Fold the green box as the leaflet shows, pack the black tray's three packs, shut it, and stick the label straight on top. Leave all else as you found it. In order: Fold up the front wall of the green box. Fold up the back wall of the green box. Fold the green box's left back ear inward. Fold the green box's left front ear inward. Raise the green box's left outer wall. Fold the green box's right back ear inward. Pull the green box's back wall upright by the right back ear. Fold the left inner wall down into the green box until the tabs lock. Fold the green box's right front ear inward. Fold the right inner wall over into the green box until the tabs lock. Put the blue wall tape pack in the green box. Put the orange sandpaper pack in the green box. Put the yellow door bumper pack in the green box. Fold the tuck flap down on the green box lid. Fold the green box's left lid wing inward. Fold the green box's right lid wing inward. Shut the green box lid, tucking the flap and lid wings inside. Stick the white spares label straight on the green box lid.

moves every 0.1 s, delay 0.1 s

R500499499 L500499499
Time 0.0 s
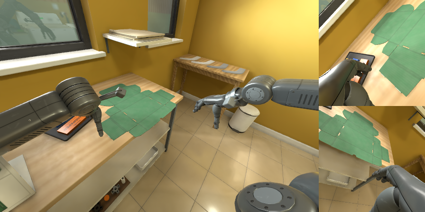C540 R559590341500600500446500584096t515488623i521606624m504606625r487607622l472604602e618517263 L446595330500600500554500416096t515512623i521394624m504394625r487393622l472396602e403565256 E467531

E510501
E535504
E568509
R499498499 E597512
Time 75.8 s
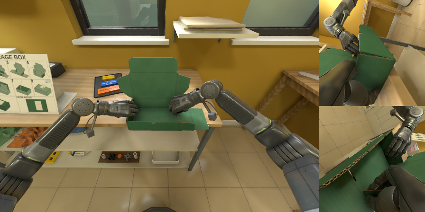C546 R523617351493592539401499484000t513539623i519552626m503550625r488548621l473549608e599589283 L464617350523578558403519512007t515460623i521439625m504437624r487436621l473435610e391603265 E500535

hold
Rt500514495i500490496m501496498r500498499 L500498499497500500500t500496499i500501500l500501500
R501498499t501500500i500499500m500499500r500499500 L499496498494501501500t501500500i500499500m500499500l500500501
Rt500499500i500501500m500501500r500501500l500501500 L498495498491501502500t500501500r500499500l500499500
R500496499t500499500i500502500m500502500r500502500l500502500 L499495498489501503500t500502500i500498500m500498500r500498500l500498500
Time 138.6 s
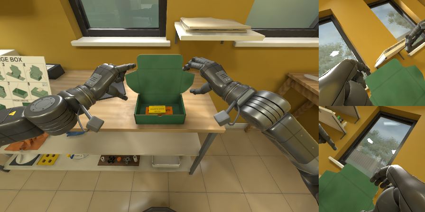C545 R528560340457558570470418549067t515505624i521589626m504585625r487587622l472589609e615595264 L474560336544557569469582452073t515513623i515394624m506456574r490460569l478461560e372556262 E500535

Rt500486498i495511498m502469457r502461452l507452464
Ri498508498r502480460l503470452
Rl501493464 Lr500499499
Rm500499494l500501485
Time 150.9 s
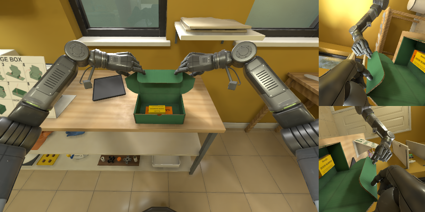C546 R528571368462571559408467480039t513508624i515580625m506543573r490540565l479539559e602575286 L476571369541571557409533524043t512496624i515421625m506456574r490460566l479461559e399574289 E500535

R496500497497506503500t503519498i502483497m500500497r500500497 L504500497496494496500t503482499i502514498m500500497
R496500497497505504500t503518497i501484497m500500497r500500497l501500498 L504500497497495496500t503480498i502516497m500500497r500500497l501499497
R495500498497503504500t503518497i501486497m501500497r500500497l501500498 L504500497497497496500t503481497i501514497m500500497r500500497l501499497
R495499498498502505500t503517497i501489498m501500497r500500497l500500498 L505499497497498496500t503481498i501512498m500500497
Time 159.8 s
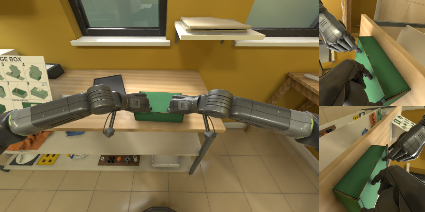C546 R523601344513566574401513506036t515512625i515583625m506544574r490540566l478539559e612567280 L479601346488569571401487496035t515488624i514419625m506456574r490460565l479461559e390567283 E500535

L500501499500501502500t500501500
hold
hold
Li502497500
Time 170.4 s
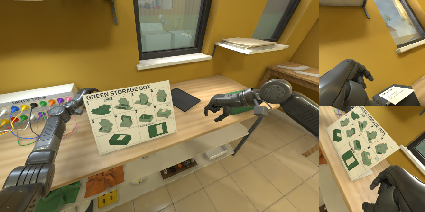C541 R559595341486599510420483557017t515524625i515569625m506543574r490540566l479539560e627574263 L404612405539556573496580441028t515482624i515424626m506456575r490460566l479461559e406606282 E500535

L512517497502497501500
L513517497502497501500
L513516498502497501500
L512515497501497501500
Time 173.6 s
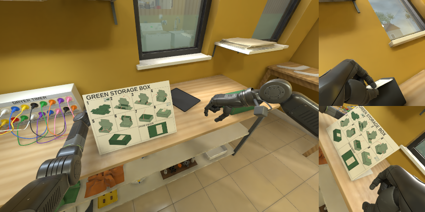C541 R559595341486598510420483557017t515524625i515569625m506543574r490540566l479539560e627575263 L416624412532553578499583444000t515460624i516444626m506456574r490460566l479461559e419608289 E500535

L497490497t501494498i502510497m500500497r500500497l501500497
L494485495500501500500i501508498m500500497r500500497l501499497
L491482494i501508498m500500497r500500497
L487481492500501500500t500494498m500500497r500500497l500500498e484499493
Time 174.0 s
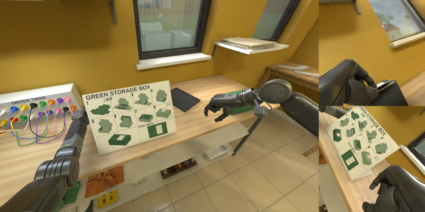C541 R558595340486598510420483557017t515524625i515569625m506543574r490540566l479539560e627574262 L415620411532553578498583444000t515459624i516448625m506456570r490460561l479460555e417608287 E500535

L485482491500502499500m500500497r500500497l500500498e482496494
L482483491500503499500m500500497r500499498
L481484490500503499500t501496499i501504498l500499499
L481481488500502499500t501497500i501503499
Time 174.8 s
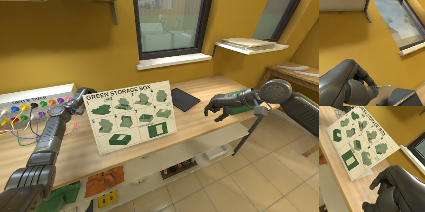C541 R559595341486598510420483557017t515524625i515569625m506543574r490540566l479539560e627575263 L401604402537553576497583444000t515459624i517447626m506456567r490459560l478460554e401607279 E500535

L487466479
L491461481499501499500e472487483
L495454483e472481486
L497448485500502500500e474477489
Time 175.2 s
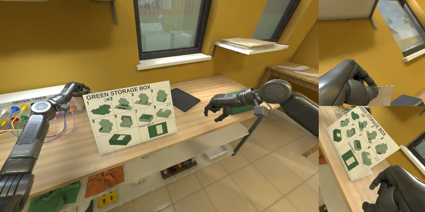C541 R559595341486599510420483557017t515524625i515569625m506543574r490540566l479539560e627575263 L397592395538554575497582442000t515459624i517447626m506456567r490458560l478460554e393604273 E500535

L499448485e477476492
L502449486e479476492
L507448486501501499500e482475493
L515448486502501499500e485476494
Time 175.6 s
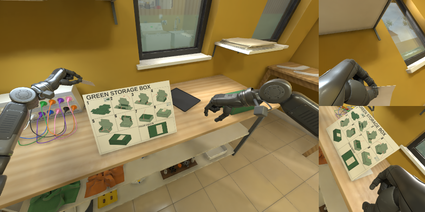C541 R559595341486599510420483557017t515524625i515569625m506543574r490540566l479539560e627575263 L398569389539554574496582443000t515459624i517447626m506456567r490458560l478460554e381592268 E500535

L524449487e487476496
L533455487502500500500
L540462486503500500500
L546472483503500500500
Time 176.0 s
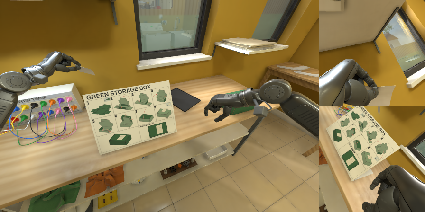C541 R559595341486599510420483557017t515524625i515569625m506543574r490540566l479539560e627575263 L409551384539552576496584445000t515459624i517447626m506456567r490458560l478460554e377583267 E500535

L552484481503500500500
L556492479503501500500
L556496479503501500500t501497499m500500501
L548496482503500500500
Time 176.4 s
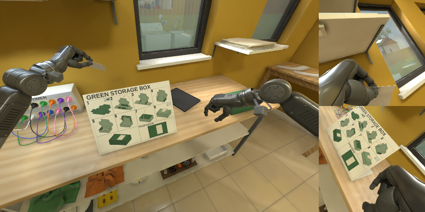C541 R559595341486599510420483557017t515524625i515569625m506543574r490540566l479539560e627575263 L431547376540549578495586449000t515459624i517447626m506456567r490458560l478460554e380588269 E500535

L536496486
L522497491501500500500
hold
hold
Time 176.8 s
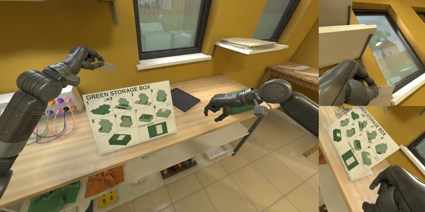C541 R558595341486598510420483557017t515524625i515569625m506543574r490540566l479539560e627575263 L441546373539547579495587450000t515459624i517447625m506456568r490458560l478460554e384593273 E500535

hold
hold
hold
B500497501
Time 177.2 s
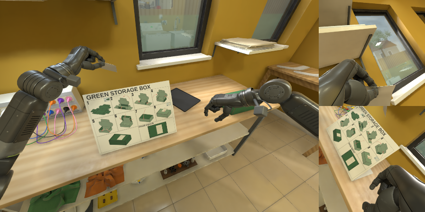C541 R559595341486599510420483557017t515524625i515569625m506543574r490540566l479539560e627575263 L441546373539547579495587450000t515459624i517447625m506456568r490458560l478460554e385593273 E500535

B501493502
B502487503
B503481504
B504475505
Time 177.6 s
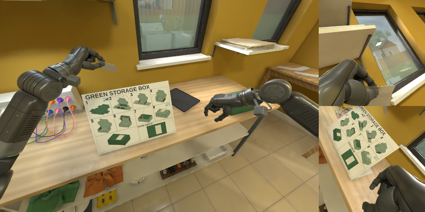C541 R559595341486599510420483557017t515524625i515569625m506543574r490540566l479539560e628575263 L441546373540547579495587450000t515459624i517447625m506456568r490458560l478460554e385593273 E500535

B504470506
B505465507
B506461509
B507456510
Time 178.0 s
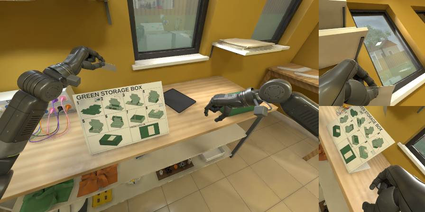C541 R559595341486599510420483557017t515524625i515569625m506543574r490540566l479539560e626575262 L441546373540547579495587450000t515459624i517447625m506456568r490458560l478460554e383593273 E500535

B507452511
L502499499 B507447512
B508444513
B509441513
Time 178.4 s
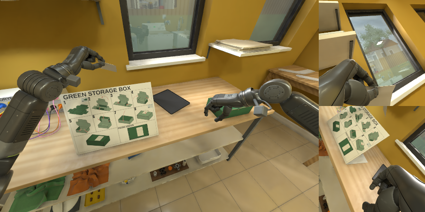C541 R559595341486599510420483557017t515524625i515569625m506543574r490540566l479539560e628575263 L441546373540547579495587450000t515459624i517447625m506456568r490458560l478460554e385593273 E500535

B510437514
B510434515
B510432516
B510431515
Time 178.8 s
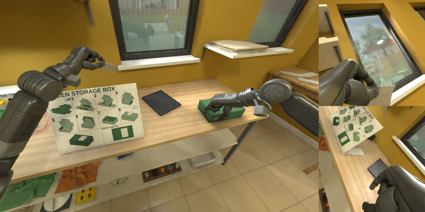C541 R559595341486599510420483557017t515524625i515569625m506543574r490540566l479539560e624575262 L441546373540547579495587450000t515459624i517447625m506456568r490458560l478460554e382593273 E500535

B511429516
B511427516
B511427516
B512425516
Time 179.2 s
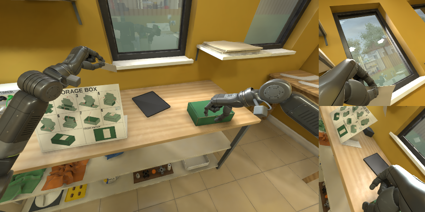C541 R559595341486599510420483557017t515524625i515569625m506543574r490540566l479539560e628575263 L441546373539547579495587450000t515459624i517447625m506456568r490458560l478460554e385593273 E500535

B512426517
B511428516
B511428516
B511430516
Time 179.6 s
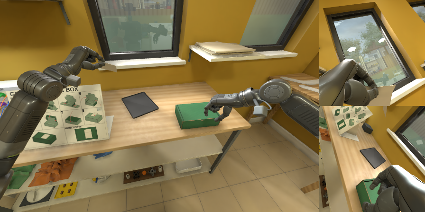C541 R559595341486598510420483557017t515524625i515569625m506543574r490540566l479539560e624575262 L441546373539547579495587450000t515459624i517447625m506456568r490458560l478460554e381593273 E500535

B510432516
B510433515
B509436514
B509440513
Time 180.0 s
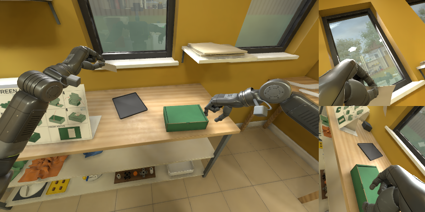C541 R558595341486598510420483557017t515524625i515569625m506543574r490540566l479539560e624575262 L441546373539547579495587450000t515459624i517447625m506456568r490458560l478460554e381593273 E500535

B509443513
B508447512
B507451511
B507455510
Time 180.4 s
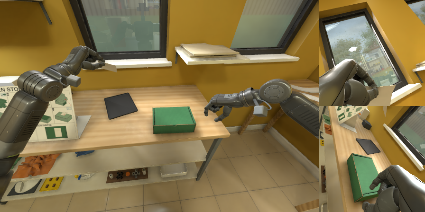C541 R558595341486598510420483557017t515524625i515569625m506543574r490540566l479539560e624575262 L441546373539548579495587450000t515459624i517447625m506456568r490458560l478460554e382593273 E500535

B506459509
B505464508
B504470507
B504475506
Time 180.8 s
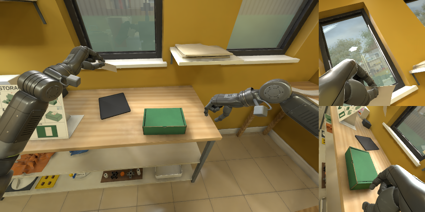C541 R558595341486598510420483557017t515524625i515569625m506543574r490540566l479539560e626575263 L441546372539548579495587450000t515459624i517447625m506456568r490458560l478460554e384593273 E500535

B503480504
B502485503
B501492502
hold
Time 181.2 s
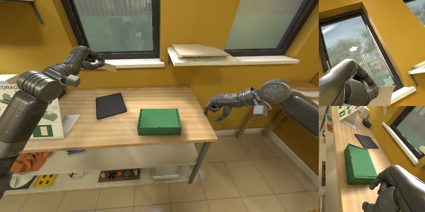C541 R558595341486598510420483557017t515524625i515569625m506543574r490540566l479539560e626575263 L440546372539548579495587450000t515459624i517447625m506456568r490458560l478460554e383593272 E500535

hold
hold
hold
hold
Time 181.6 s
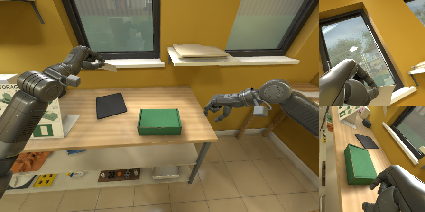C541 R559595341486599510420483557017t515524625i515569625m506543574r490540566l479539560e628575263 L441546373539547579495587450000t515459624i517447625m506456568r490458560l478460554e385593273 E500535

hold
hold
hold
R497499502501499499500 L502502498
R484504517502493497500 L518516498499501497500
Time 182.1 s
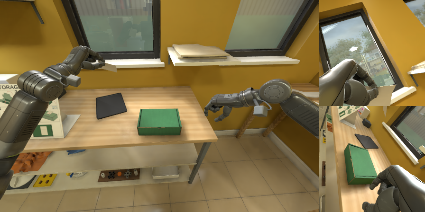C541 R558595341486598510420483557017t515524625i515569625m506543574r490540566l479539560e627575263 L441546372539547579495587450000t515459624i517447625m506456568r490458560l478460554e385593273 E500535

R468509534504486494500 L535532497498502494500
R459513545506482491500 L545542497497502492500
R458512547507482491500 L546543497497502492500
R458512546507482491500 L546542496498502492500
